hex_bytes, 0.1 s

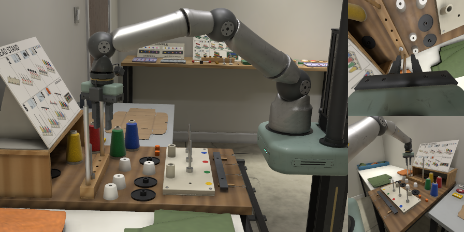R -195 358 1182, -1 100 -3, 94 0 -35, 27. Camera 1353, 1 27 96, 100 -2 0

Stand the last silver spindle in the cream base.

7B97B686180780A85DC18
